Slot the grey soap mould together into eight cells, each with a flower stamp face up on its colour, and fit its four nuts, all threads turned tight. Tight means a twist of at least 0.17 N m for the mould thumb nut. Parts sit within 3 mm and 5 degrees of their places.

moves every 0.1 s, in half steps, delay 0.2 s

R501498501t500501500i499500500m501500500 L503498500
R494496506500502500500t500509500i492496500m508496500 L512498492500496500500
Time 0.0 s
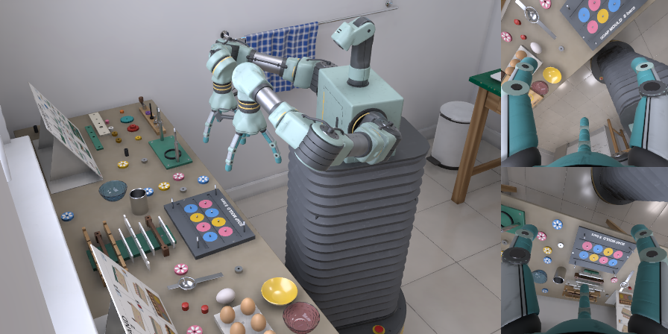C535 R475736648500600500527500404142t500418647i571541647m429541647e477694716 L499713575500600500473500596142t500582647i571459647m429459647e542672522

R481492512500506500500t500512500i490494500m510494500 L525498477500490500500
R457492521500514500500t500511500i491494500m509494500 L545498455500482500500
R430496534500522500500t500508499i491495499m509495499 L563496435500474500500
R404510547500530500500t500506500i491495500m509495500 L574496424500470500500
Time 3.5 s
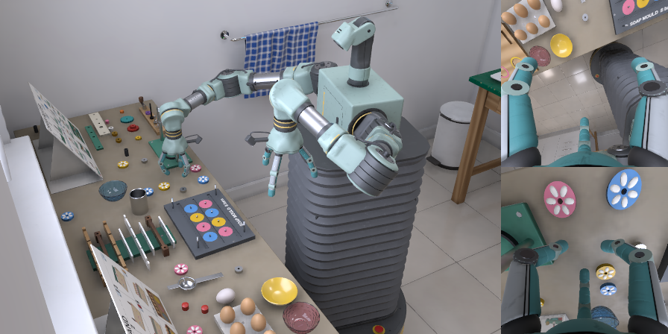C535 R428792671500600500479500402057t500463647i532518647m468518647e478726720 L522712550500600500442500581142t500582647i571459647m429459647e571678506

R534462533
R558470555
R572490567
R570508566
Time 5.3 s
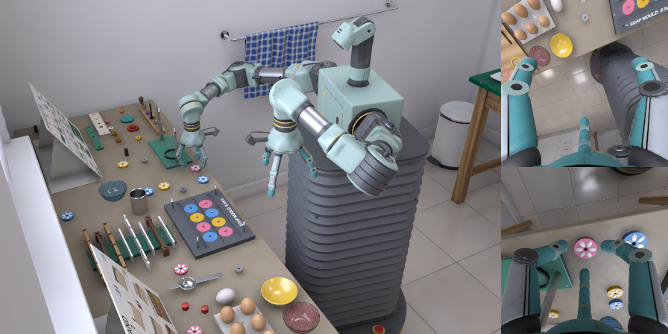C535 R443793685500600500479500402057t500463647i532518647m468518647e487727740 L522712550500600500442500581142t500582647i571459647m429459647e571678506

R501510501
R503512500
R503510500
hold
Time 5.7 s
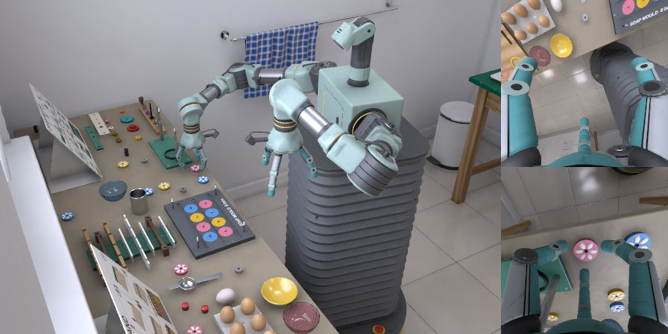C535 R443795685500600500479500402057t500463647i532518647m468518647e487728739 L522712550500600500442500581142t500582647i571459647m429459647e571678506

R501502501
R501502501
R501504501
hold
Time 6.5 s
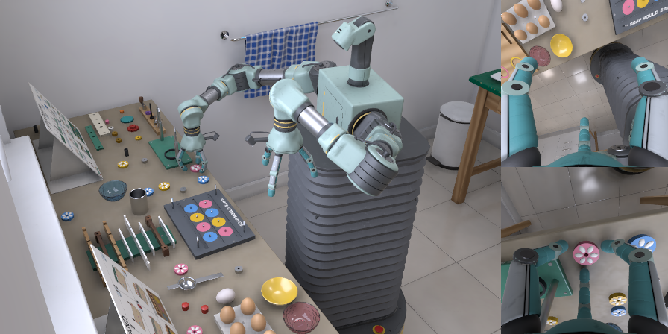C535 R443798685500600500479500402057t500463647i531518646m468518647e487729739 L522712550500600500442500581142t500582647i571459647m429459647e571678506

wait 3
R503498500
Rm499501500
Rt500502500i499499500m501500500
Rt500506500i496498500m504498500
hold
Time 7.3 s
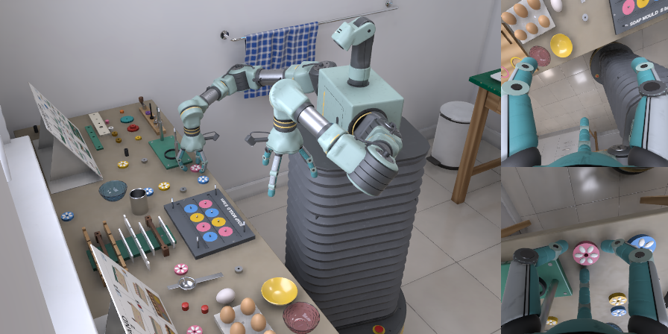C535 R443798685500600500479500402057t500463647i532518647m468518646e487729739 L522712550500600500442500581142t500582647i571459647m429459647e571678506

Rt500506500i496498500m504497500
Rt500506500i496498500m504497500
Rt500506500i496498500m504498500
Rt500506500i496498500m504498500
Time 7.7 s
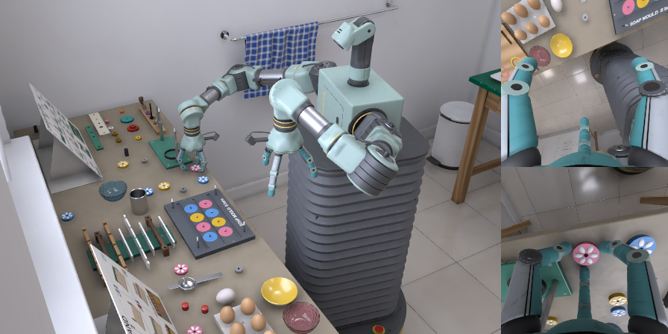C535 R443798685500600500479500402047t500470647i528516646m472516646e487729739 L522712550500600500442500581142t500582647i571459647m429459647e571678506

Rt500506500i496497500m504498500
Rt500500499i501500500m504498500
Rt500503499i497498499m503498499
Rt500506497i492495497m507496497
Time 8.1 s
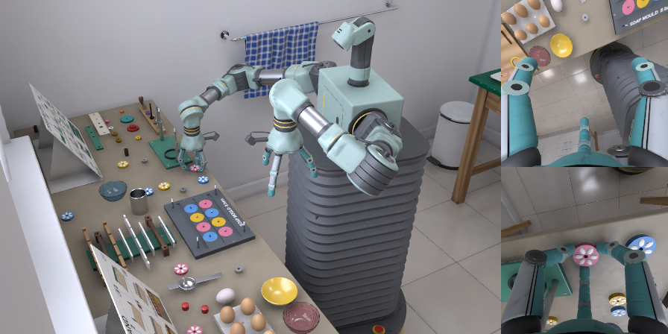C535 R443797685500600500479500402039t500475647i525515647m475514647e487729739 L522712550500600500442500581142t500582647i571459647m429459647e571678506

Rt500509497i489494496m509495496
Rt500507497i491495497m507496497
Rt500506498
hold
Rt500506498
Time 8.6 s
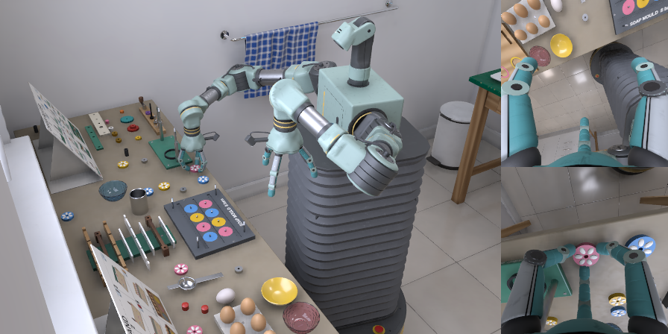C535 R443798684500600500479500402037t500476646i525514646m477513646e487729739 L522712550500600500442500581142t500582647i571459647m429459647e571678506

hold
Ri491495497m508496497
Rt500507498
hold
Ri490494496
Rm509496497
Rt500507497
Ri489494496m509495496
R503492500
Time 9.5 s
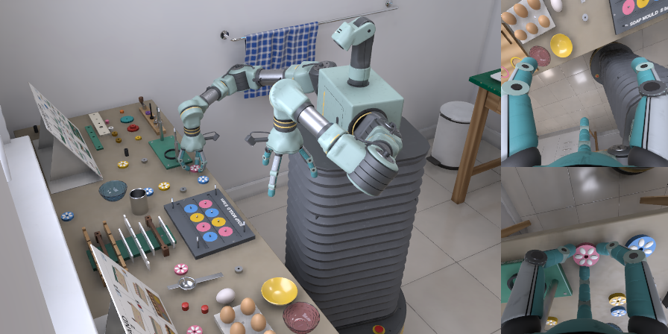C535 R443798685500600500479500402037t500476647i524515646m477514646e487729739 L522712550500600500442500581142t500582647i571459647m429459647e571678506

R503476500i489493496m510495496
R503452503t500508497
R511424512
R525400523500498500500i488493495
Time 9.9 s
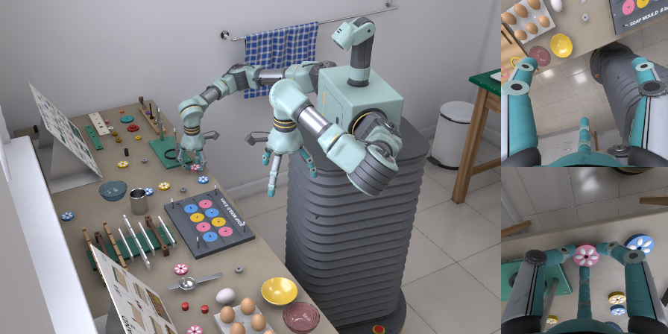C535 R443796685500600500479500402037t500476646i524515646m477513646e487729739 L522712550500600500442500581142t500582647i571459647m429459647e571678506

R548396545
R569404567500496500500
R585430584500496500500
R592452592500494500500
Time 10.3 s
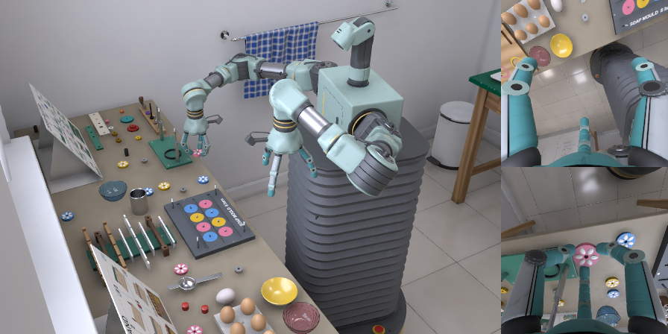C535 R448779690500600500480500402037t500476646i524514646m477514646e489721745 L522713550500600500442500581142t500582647i571459647m429459647e571678506

R587476586
R574488573
R557496554500498497500
R540496536
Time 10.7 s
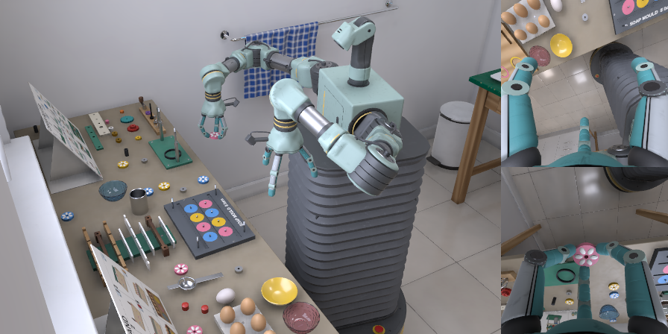C535 R463772705499600500483500401036t500476646i524514646m477513646e503715761 L522712550500600500442500581142t500582647i571459647m429459647e571678506

R523498522
R511498509
hold
hold
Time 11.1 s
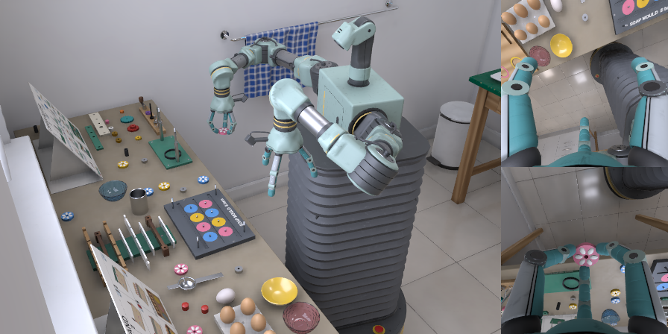C535 R470771712500600500484500401036t500476646i524514646m477513646e512713768 L522712550500600500442500581142t500582647i571459647m429459647e570678506

hold
hold
B502503505
B506510515
B511520530
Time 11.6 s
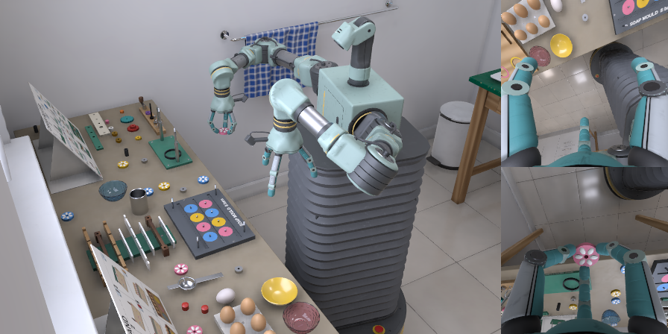C535 R470772712501600500484500401036t500476646i524514646m477513646e512713768 L522712550500600500442500581142t500582647i571459647m429459647e570678506

B516530545
B520540558
R503494492 B523547568
Rm511496496 B525552575
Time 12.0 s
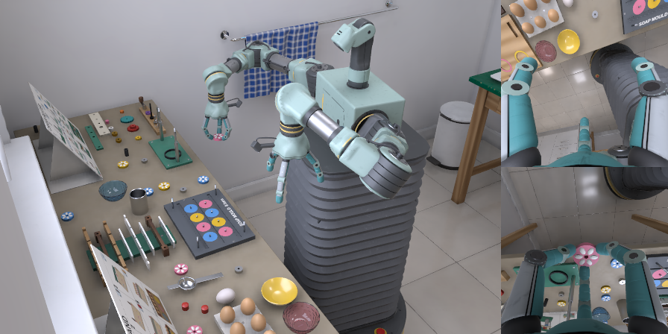C535 R464772696501600499491499400036t500476646i524514646m477513646e501714754 L527712539500600499436501577142t500582647i571459647m429459647e579678497

B526554579
B526555580
B525553579
B524550574
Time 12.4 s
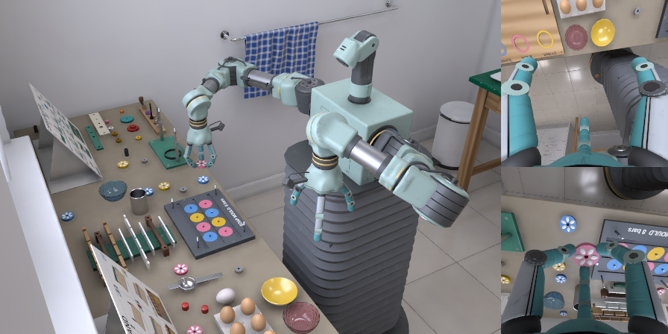C535 R453771647501600500511500401036t500476646i524514646m477514646e478713713 L546713505500600500422500562142t500582647i571459647m429459647e606678476

B522544566
R503498503499500501500 B519537555
B514528543
B510519529
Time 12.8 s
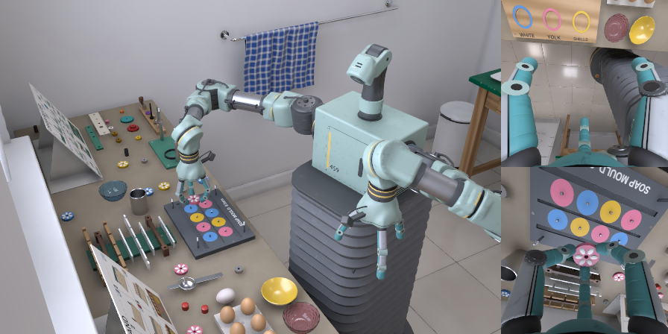C535 R452771596500600501531500405036t500476646i524514646m477514646e463713667 L573713477500600500411500545142t500582647i571459647m429459647e637678461

B505509513
hold
hold
Ri488494495
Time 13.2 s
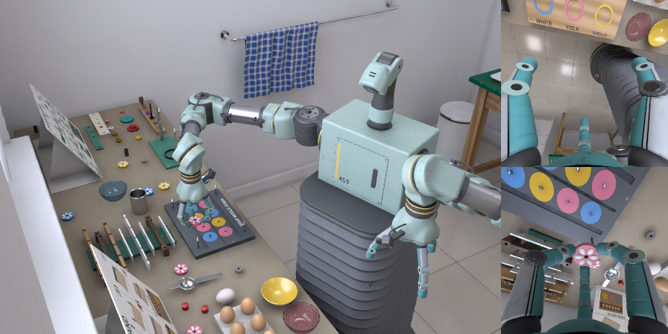C535 R455771574500600500540500408036t500476646i524514646m477514646e459713646 L587713467500600500407500537142t500582647i571459647m429459647e651678457

hold
hold
R503496497
hold
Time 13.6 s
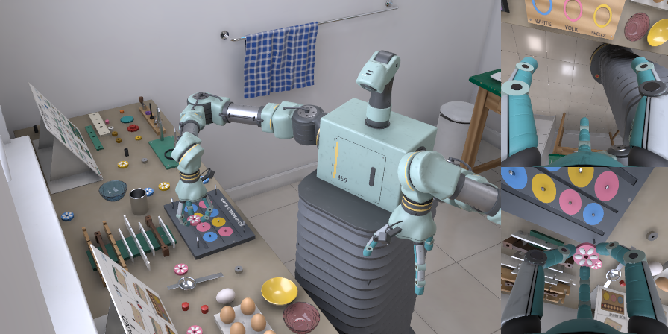C535 R454772576500600500540500408037t500476646i524515646m477514646e459713646 L585712468500600500407500537142t500582647i571459647m429459647e650678457

hold
hold
hold
hold
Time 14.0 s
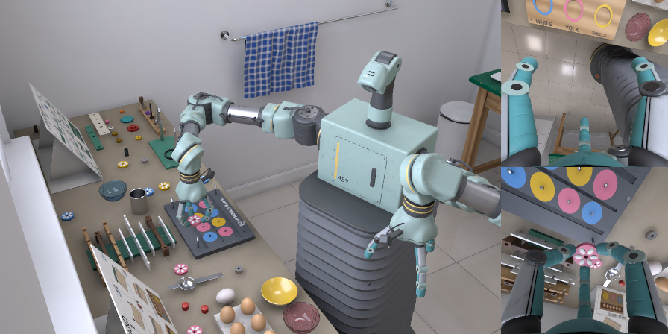C535 R455771575500600500540500408037t500476646i524515646m477514646e459713646 L586713467500600500407500537142t500582647i571459647m429459647e650678457

R505494514
R509492533
R514498561
R518510583
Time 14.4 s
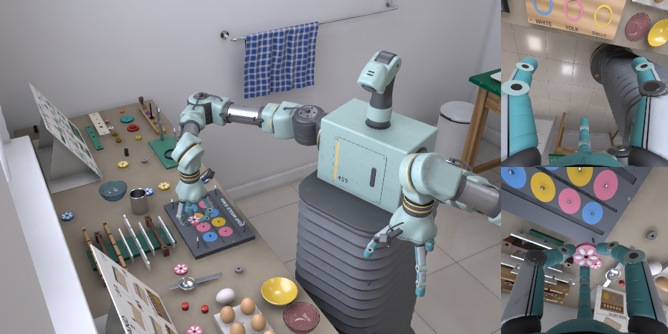C535 R455771576500600500540500408037t500476646i524515646m477514646e459713646 L585712467500600500407500537142t500582647i571459647m429459647e650678457

R517534588
R516556578501502499500
R511570553
R508572528
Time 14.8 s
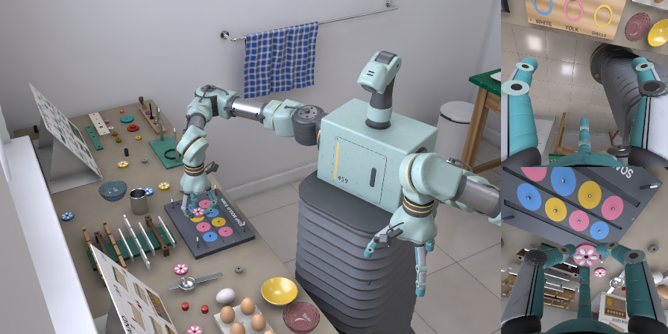C535 R457773588500600500540500408037t500476646i524515646m477514646e466711659 L585712468500600500407500537142t500582647i571459647m429459647e650678457

R504558510
R503542503
R504520502
hold
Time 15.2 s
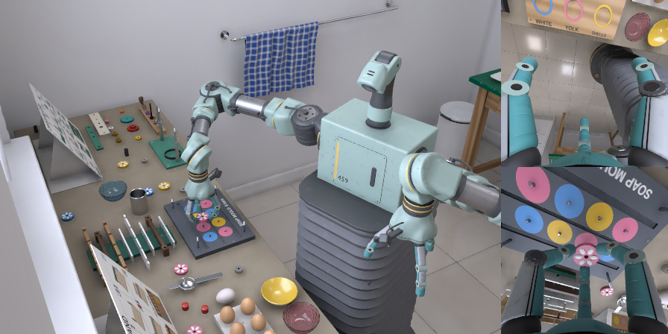C535 R458786595501600500539500408037t500476646i524515646m477514646e469712663 L585712468500600500407500537142t500582647i571459647m429459647e650678457

hold
hold
hold
hold
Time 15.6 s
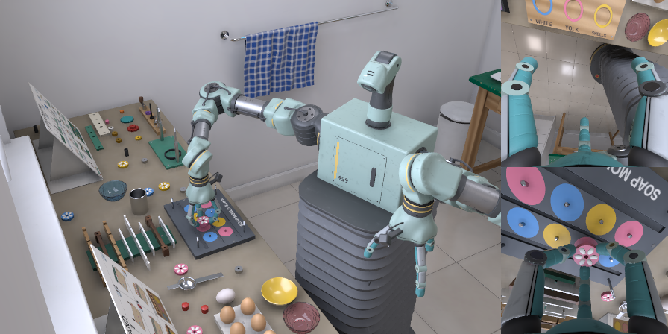C535 R459789596501600500539500408037t500476646i524515646m477514646e468712663 L585712468500600500407500537142t500582647i571459647m429459647e650678457

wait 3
R501498499
hold
Rt501507497i487495495
hold
hold
R501498501
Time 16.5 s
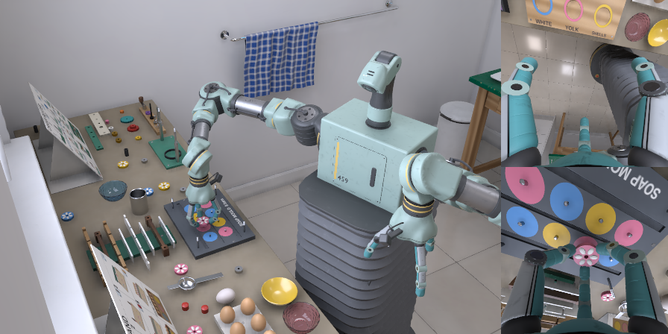C535 R459789595501600500539500408036t500476646i524515646m477514646e468713663 L585712468500600500407500537142t500582647i571459647m429459647e650678457

R501502501
R500504500
R503508500
R503510500t501506498i488493495m511495496
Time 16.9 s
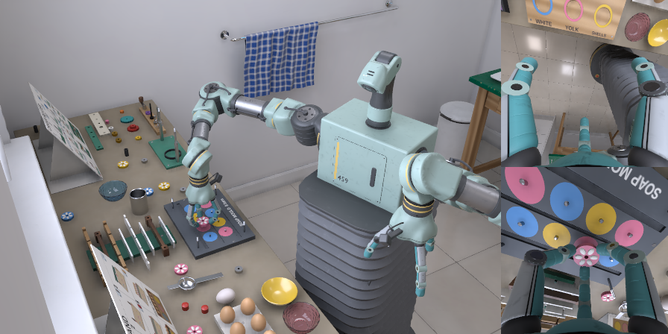C535 R459789595501600500539500408037t500477646i524515646m477514646e468713663 L585712468500600500407500537142t500582647i571459647m429459647e650678457

R501512501
R501510501
R501510501
R503508500
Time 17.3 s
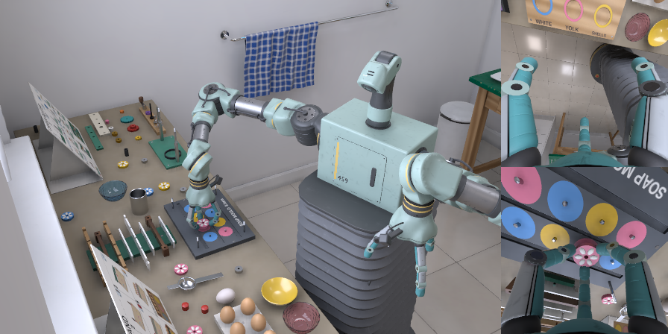C535 R458792595501600500539500408037t500476646i524515646m477514646e468713662 L585712468500600500407500537142t500582647i571459647m429459647e650678457

R503508500
hold
hold
R500498500
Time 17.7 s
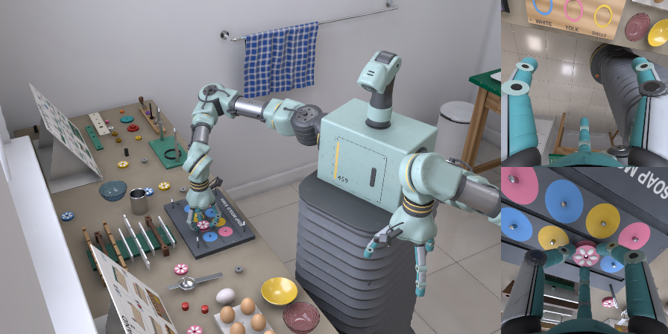C535 R459793595501600500539500408037t500476646i524515646m477514646e468714662 L585712468500600500407500537142t500582647i571459647m429459647e650678457

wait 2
Rt500505499i491495497m508497498
Rt500502499i497498499m503499499
R503496500t500499500i501500500m499500500
R503490500t500498500i502501500m498501500
R503470500t500497500i502502500m497502500
R502446496t500496500i503502500m496502500
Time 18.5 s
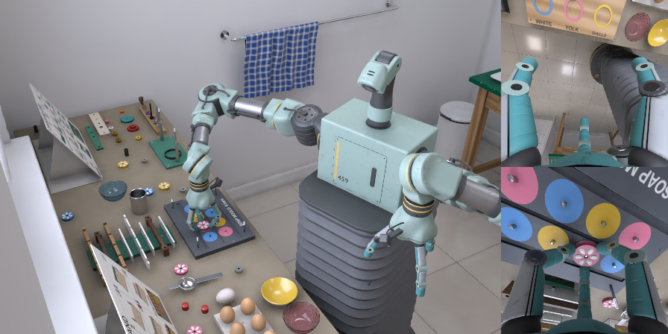C535 R458794595501600500539500408038t500475646i525515646m476514646e468714662 L585712468500600500407500537142t500582647i571459647m429459647e650678457

R503422477500496500500t500493500i503502500m497502500
R504414452500492500500i502500500
R505424412500484500500i501500500m499501500
R505444380500480500500e441518385
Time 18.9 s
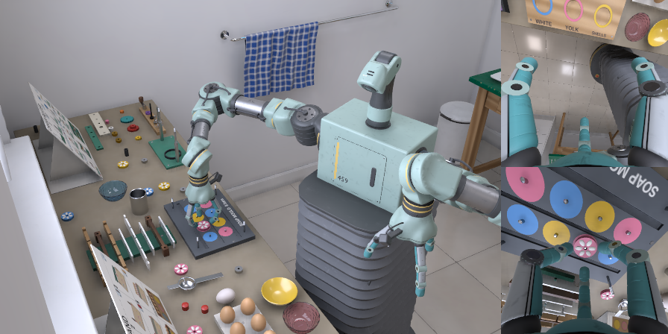C535 R458786594500600500539500408047t500471647i528517646m472516646e468712662 L585712468500600500407500537142t500582647i571459647m429459647e650678457

R505468352500476500500e435516350
R507484339500474500500e442516334
R509494335500472500500
R509496335500472500500
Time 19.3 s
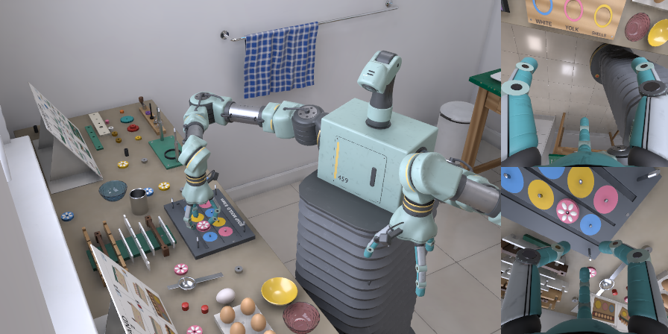C535 R459775575501600500549500413050t500467647i529517646m472517646e459715645 L585712468500600500407500537142t500582647i571459647m429459647e650678457

R507496336499472501500
R507498333499472501500
R509498335499472501500
R509500335499472501500
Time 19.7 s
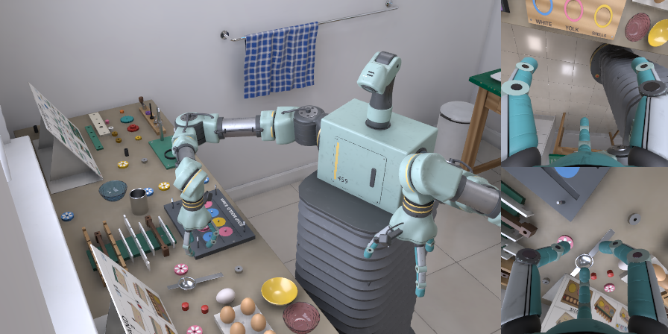C535 R460775545501600501563500423050t500467647i529517646m471517646e452717615 L585712467500600500407500537142t500582647i571459647m429459647e650678457

R507504336499472501500
R506512340499472501500
R504530356499476501500
R505550380499480501500
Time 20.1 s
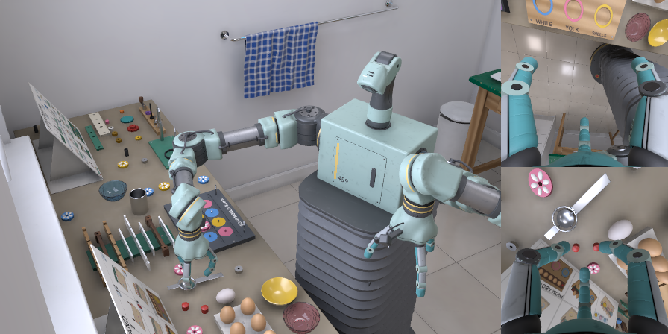C535 R461775515501600501576500435050t500467647i529517646m471517646e456716585 L586713467500600500407500537142t500582647i571459647m429459647e650678457

R504570417497486500500
R501576452496490501500
R499568482
R497548497
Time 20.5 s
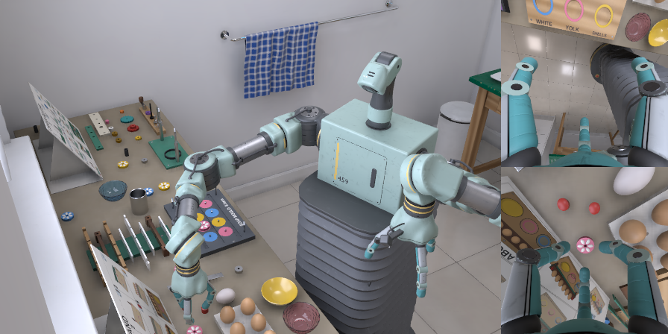C535 R462783492501600502584500446050t500467647i529517646m471517646e467719562 L586713467500600500407500537142t500582647i571459647m429459647e651678457

R499526501
hold
hold
hold
